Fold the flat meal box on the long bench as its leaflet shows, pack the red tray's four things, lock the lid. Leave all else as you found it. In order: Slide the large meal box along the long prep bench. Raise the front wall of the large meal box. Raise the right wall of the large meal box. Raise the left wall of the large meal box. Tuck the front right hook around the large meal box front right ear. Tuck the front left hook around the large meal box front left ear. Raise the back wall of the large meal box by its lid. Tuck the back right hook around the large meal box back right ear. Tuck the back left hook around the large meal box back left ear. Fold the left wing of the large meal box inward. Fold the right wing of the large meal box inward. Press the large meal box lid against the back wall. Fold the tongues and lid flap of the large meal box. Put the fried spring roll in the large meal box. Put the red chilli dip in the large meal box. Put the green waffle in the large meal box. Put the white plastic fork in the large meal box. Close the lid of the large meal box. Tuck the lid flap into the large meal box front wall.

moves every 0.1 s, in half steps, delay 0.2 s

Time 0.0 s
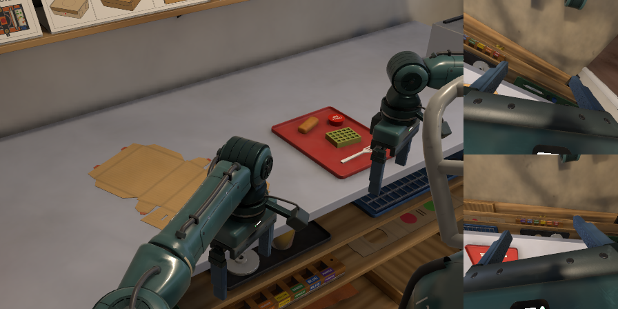C533 R575660470501600500440500420110e650604463 L504667415500600500440500420110e474622347

hold
B503498495
B512492481
B523484464
B532477449
B538473440
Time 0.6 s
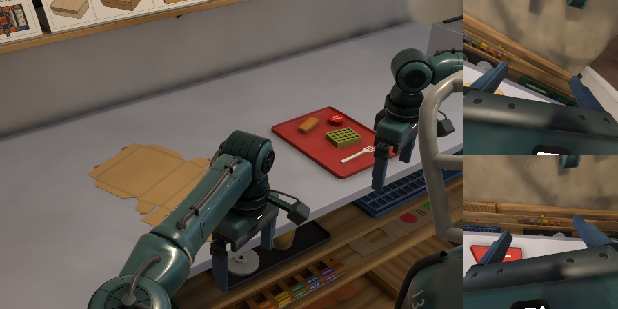C533 R580659476501600500435500424110e654603465 L506667425500600500436500423110e472622359

B539472438
B537474440
B531478450
B523484464
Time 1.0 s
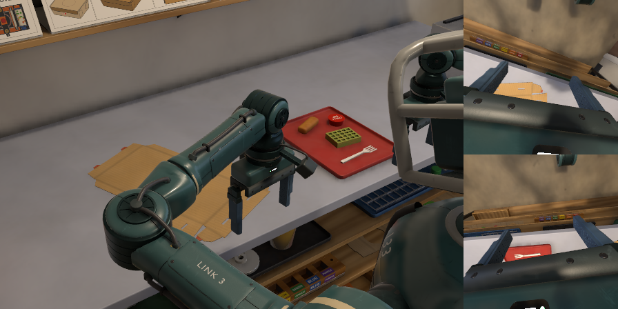C533 R598660496500600499422500437110e669604471 L516667459500600500422500437110e470622400

B511492481
hold
hold
hold
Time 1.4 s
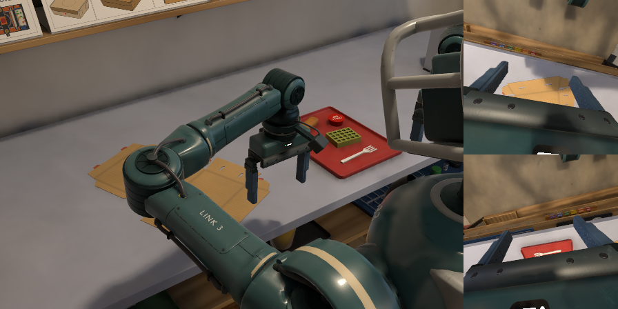C533 R607660502500600499418500443110e675604472 L522667471500600499418500443110e472622416

hold
hold
L500502500500504500494
L500508500499530501500
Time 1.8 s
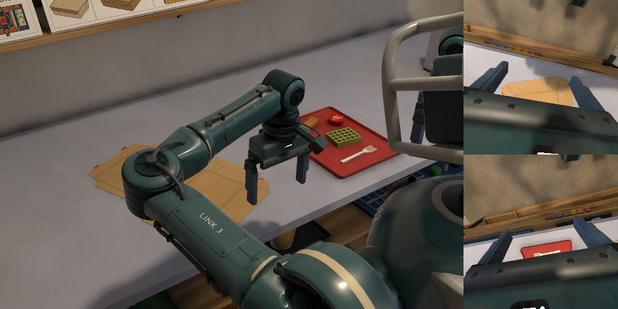C533 R606660501500600500418500443110e675604472 L521667470500600500418500442110e472622415

L500516500500558503493
L500520500500570503500
L500520500500570506493
L501522499500570508500
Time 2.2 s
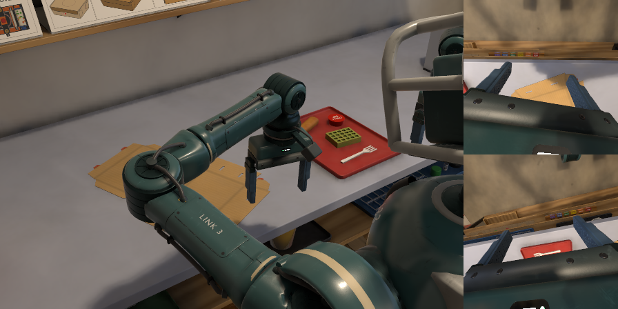C533 R606660501500600500418500443110e675604472 L521670470498600500403498476099e472625416

L499524499502570513493e503502503
L499526499503570514500e500498500
L500526497507568515493
L499528496510568518500
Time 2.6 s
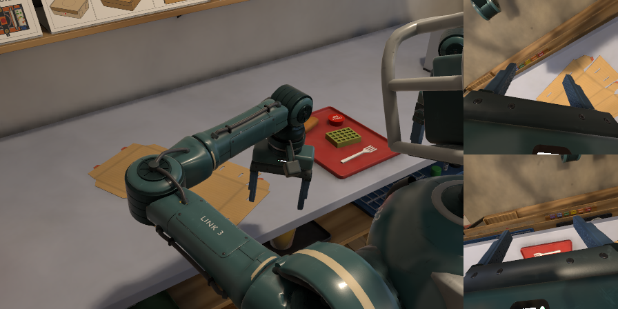C533 R606660502500600500418500443110e675603472 L521675470491599504405490529084e472626417

L499528496514566520492
L498530493520562522500
L498532490526560522491
L497532489533558524500
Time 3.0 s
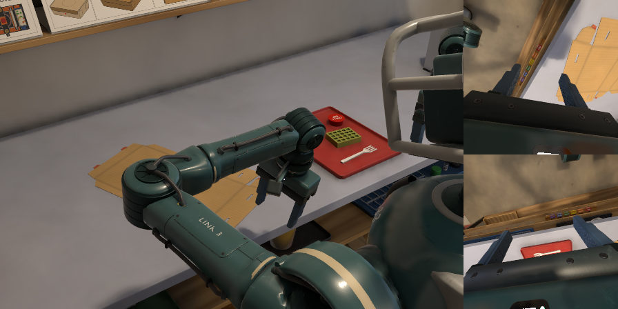C533 R606660502500600500418500443110e675603472 L521682469481596522433471569069e470627415

L496532487540554522490
L494530483548546519500
L494528480553540515490
L496524482552534512500
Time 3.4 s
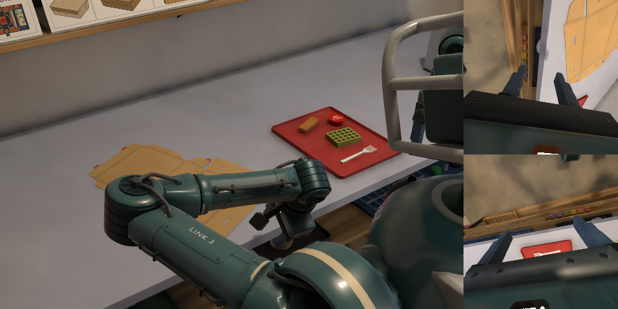C533 R606660502500600499418500443110e675603472 L520689466480580556472440575050e463631407

L496518482551526511500e471548452
L494514480551518508492e477556452
L494510480552514504500e481564448
L494510477552512504493
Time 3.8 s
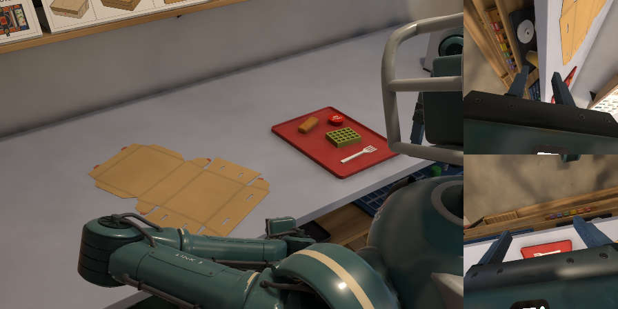C533 R606660502500600499418500443110e675604472 L519694461489551585493414551033e457642395

L493510476555508504500
L491506475559506502500
L493504476551506502500e505550472
L497502486527504501500
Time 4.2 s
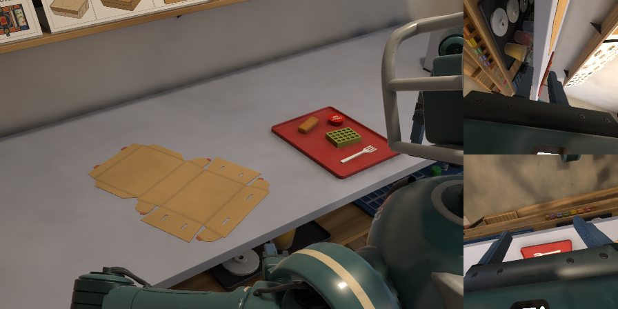C533 R606660501500600499418500443110e675604472 L518697456494512599499401512026e455658384

hold
L501498501
hold
hold
R500500503500502503500
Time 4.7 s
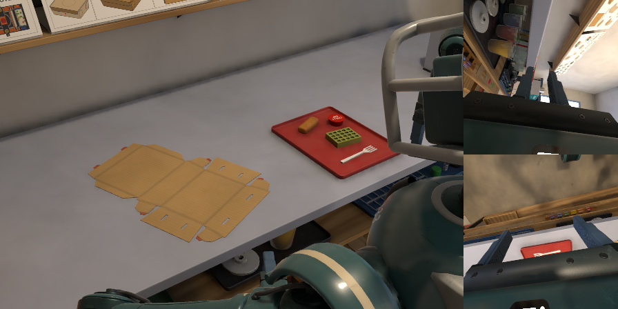C533 R606660502500600500418500443110e675604472 L517697454496500600500400500026e456661383

R502498510500504506500
R504498518500506508500
R506498525502508510500
R507500532502510516500
R508500538500512520500e520540497
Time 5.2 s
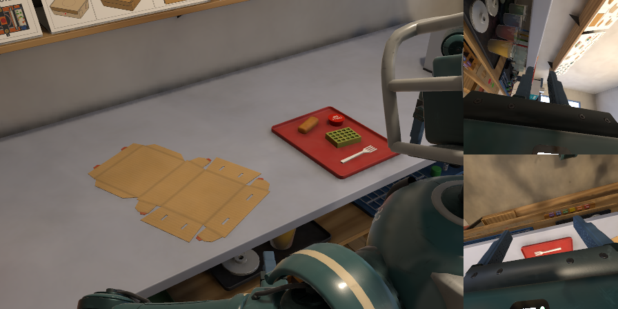C533 R607659504495600500416496446110e677608471 L517697454496500600500400500026e456661383

R509502545500514523500
R509506551500516523500
R506512554499516524500
R502518558499516527500
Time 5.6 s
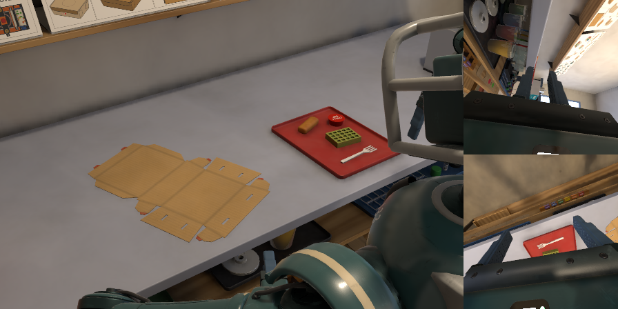C533 R608660514480598501413482454110e681619472 L517697454496500600500400500026e456661383

R495524559496514530500e497582517
R484532560495512528500e486582523 Le500500500
R472538560493510527500e475584529
R453538560495506526500e459578539
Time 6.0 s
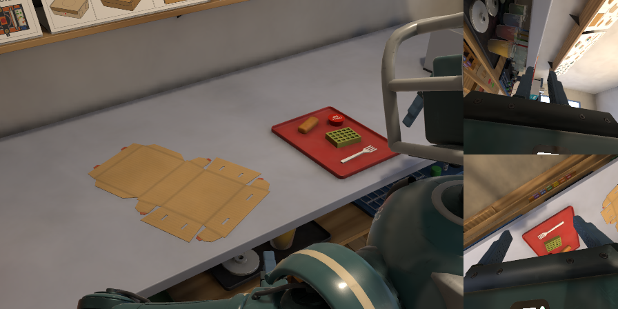C533 R608664526460591501414462466110e681636475 L518697454496500600500400500026e456661383

R437544556495502523500e447572543
R416540552496498521500e433564549
R397536545496494518500e419552552
R380528540497490514500e405540555
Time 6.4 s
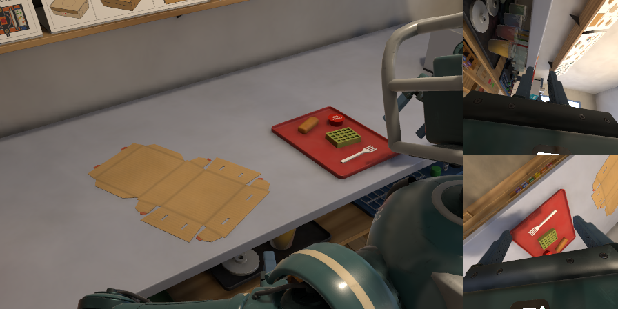C533 R596673539443582497422445471110e668653485 L518697454496500600500400500026e456661383

R367518530499486510500e395524554
R356508519503484506500e388506552
R349500503508480500500e385492544
R344498488514474497500e382484535
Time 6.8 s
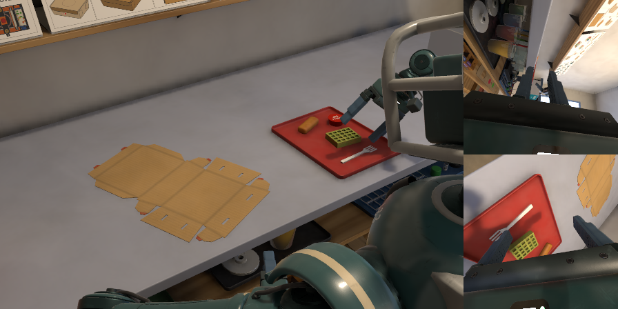C533 R568679546436576489431437466110e645659497 L517697454496500600500400500026e456661383

R346494475518472496500e382478527
R352492465521472493500e386470517
R359488455525470491500e390464507
R368488449528468491500e397464497
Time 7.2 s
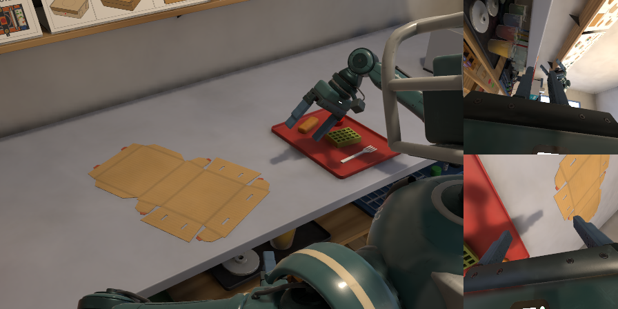C533 R534678541440579485438443446110e618653502 L517697454496500600500400500026e456661383

R381486445530470493500e405466491
R390484443530472493500e412466484
R402482446531474491500e419460480
R415482450531476491500e428462477
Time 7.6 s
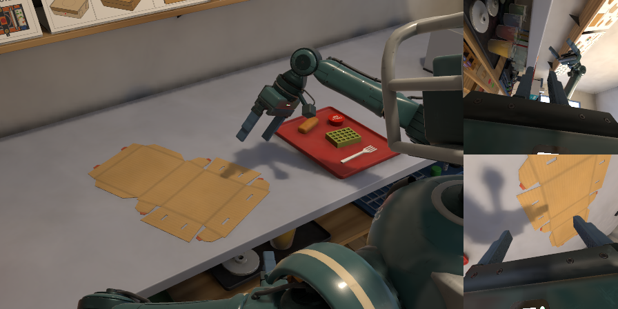C533 R506675529449585489451460423110e596645500 L517697454496500600500400500026e456661383

R427480454527478493500e439466474
R437480458525480494500e443466475 L500500500
R446482464524484495500
R456482468521486495500
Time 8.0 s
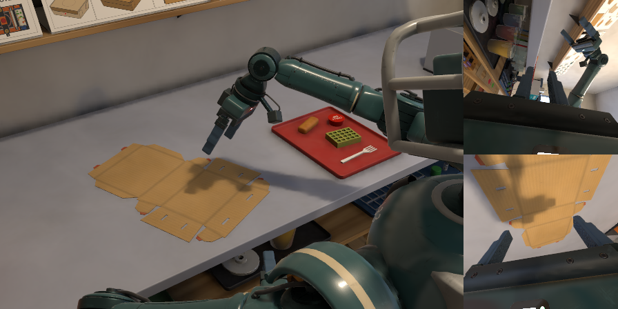C533 R488672517455589499465481408110e581637494 L518697454496500600500400500026e456661383

R464486474518488496500
R474488481514492497500
R484492487507494498500
R491496494504496499500
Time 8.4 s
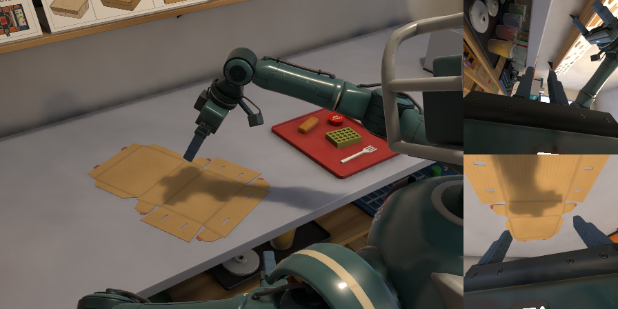C533 R479668510457590509474497403110e574633489 L517697454496500600500400500026e456661383

hold
hold
R500500500
Le500510483
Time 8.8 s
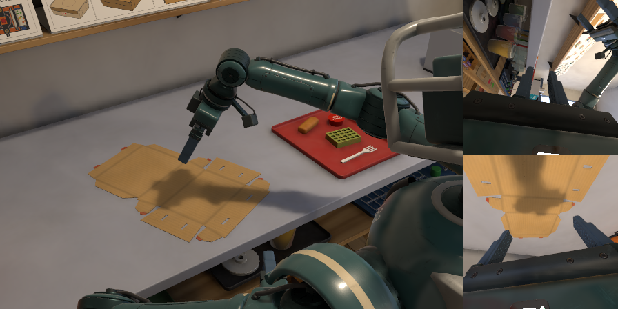C533 R477667509458590510477500403110e573633488 L517697454496500600500400500026e456661383

Le498526456
Le499534443
Le502534443
L500498500e506534445
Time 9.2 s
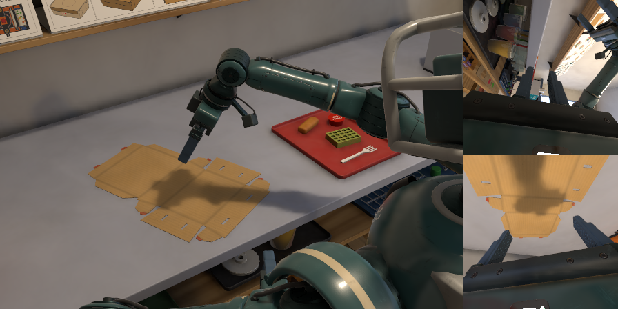C533 R477667509458590510477500403110e573633488 L517697454496500600500400500026e456665375

L500498500501500501500e509534448
Le512532450
Le515530450
L499500499e516528455
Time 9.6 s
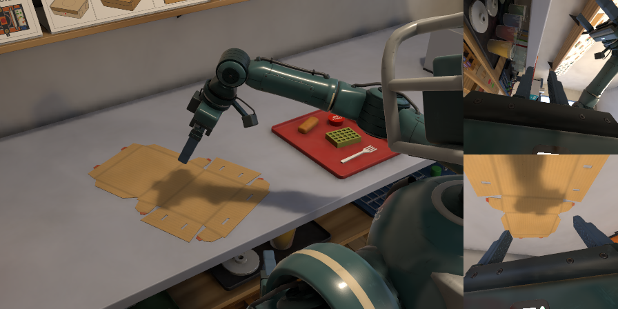C533 R477667509458590510477500403110e573633488 L518697454496500600500400500026e458673364

Le511518472
hold
hold
R499532499 L499506501501500499500
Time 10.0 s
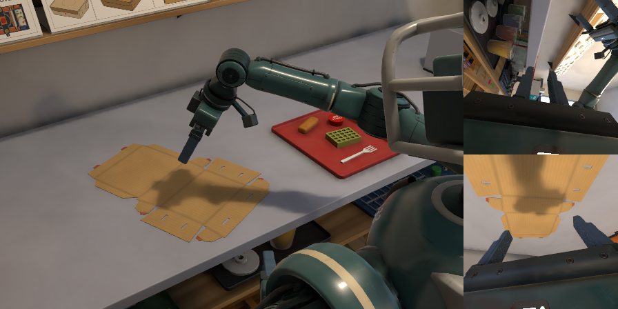C533 R477667509458590510477500403110e573633488 L517697454496500600500400500026e461677357

R497562497e507530504 L497512500
R496576499499502501500e504534504
R496572499e504534501
R497572497
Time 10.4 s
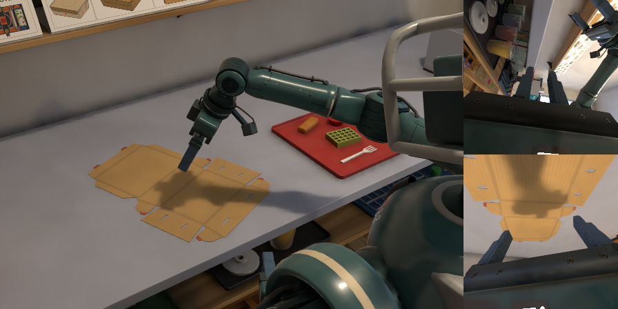C533 R477676509458590510476500403110e573638488 L517699454496500600500400500026e461677357

R497570497499500499500
R497562497
R499552499
R500536500
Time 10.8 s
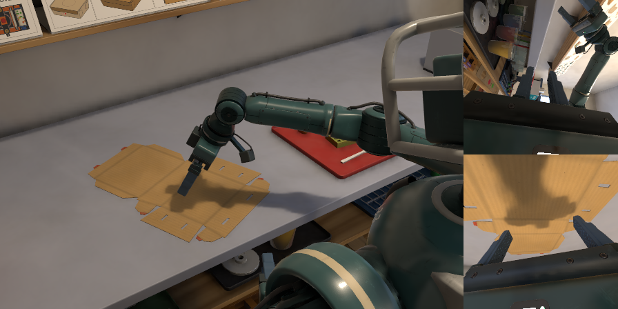C533 R476692508458590509476499403110e573646487 L517699454496500600500400500026e461677357

R500524500
hold
R500510500
hold
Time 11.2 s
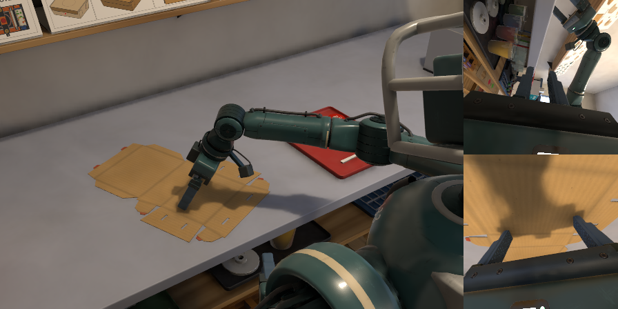C533 R476698508457590509476498403110e573648487 L517698453496500600500400500026e461677357

hold
R500512500
R501516499501502499500
R518516490501510499500
R537518480500518497500
R548518474500522497500
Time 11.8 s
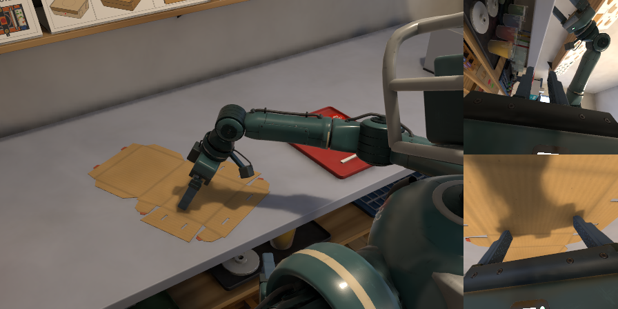C533 R477698507456589511473498404110e575649488 L517698453496500600500400500026e461677357

R552520472499522496500e546506525
R552520472500522494500
R553520474499524496500
R552520475499522496500
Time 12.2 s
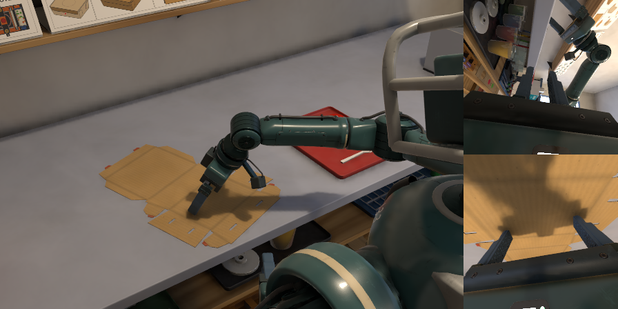C533 R487697502459589518457498410110e584649494 L517698453496500600500400500026e461677357

R553520474498522493500
R552520472497524494500
R553520474499524496500
R555520472499524496500
